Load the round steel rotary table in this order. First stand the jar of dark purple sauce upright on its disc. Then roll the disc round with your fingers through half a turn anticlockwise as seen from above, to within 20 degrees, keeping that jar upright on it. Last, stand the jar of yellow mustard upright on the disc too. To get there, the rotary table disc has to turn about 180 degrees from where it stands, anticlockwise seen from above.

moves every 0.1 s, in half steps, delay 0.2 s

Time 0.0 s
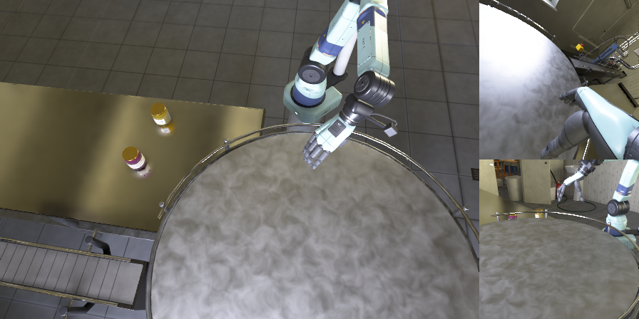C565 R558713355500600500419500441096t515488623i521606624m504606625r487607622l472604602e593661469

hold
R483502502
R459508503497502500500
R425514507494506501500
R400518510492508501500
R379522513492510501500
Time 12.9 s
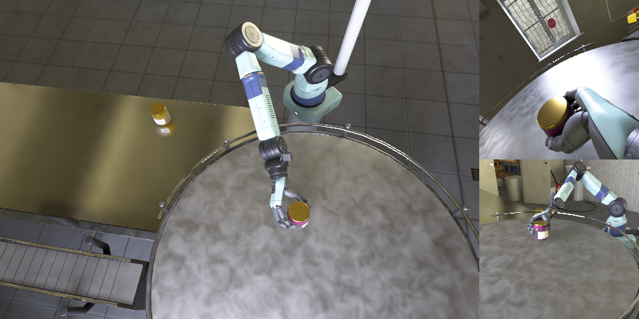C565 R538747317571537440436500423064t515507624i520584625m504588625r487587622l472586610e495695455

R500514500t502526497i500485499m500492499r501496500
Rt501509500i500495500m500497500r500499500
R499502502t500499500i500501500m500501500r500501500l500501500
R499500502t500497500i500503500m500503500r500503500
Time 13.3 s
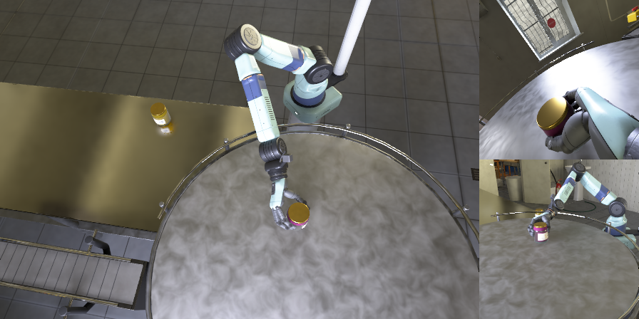C565 R538750317571537440436500423064t515507624i520585625m504588625r487587622l472586610e494696454

Rt500496500i500505500m500505500r500506500l500503499
Rt500484499i500517500m500517500r500516500l500512495
Rt500482498i500517499m500516500l501512495
Rt500488498i500510499l500514494
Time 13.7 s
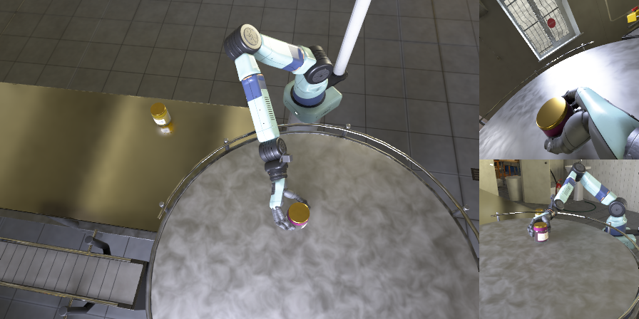C565 R538750317571538440436500423080t515499625i521593626m503595626r487595622l472591608e494696454

Ri500504499r500505500
R499496502
R492478507
R486454512
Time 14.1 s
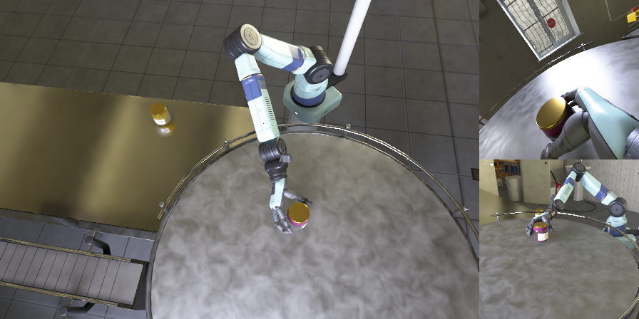C565 R538750317571538440436500423096t515487623i521604625m503606625r487606622l472604603e494696454

R480426515500498503500
R484408513502494507500
R509398502507488516500
R542402485512482523500
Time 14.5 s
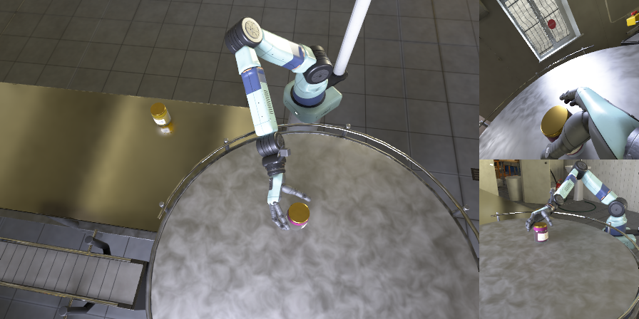C565 R535738319571539441437499423096t515487623i521606624m503606625r487607622l472604602e496691460

R582428465514480527500
R606460454513480526500
R621490448511482524500
R625506446511484522500
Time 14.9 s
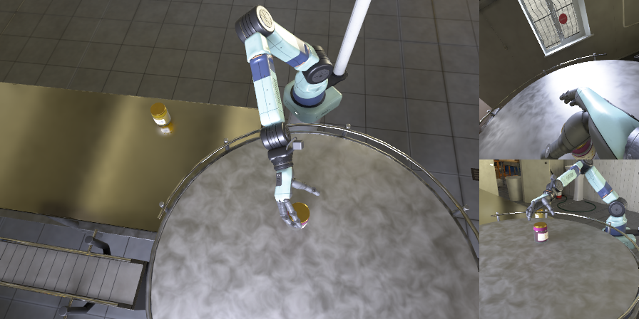C565 R547725315570554453446497416096t515487623i521606624m503606625r487607622l472604602e509681455

R626514445511486522500e585480417
R623516445511486522500e582490417
R623516445510486523500
R625516446511484522500
